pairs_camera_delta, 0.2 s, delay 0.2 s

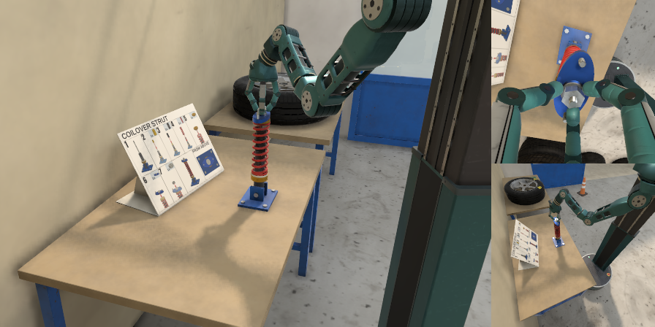R 54 -183 1402, -2 91 41, 84 24 -49, 31, tips 0 -23 152, 20 11 152, -21 12 153. Base. Camera 1450, 2 -91 -41

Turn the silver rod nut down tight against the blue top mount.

position x=+0 y=-5 z=-2 grip=+10 thumb thumb_x=+0 thumb_y=-6 thumb_z=+1 index index_x=+6 index_y=+4 index_z=+1 middle middle_x=-4 middle_y=+2 middle_z=+0 | base forward=+0 left=+0 turn_left=+0.0
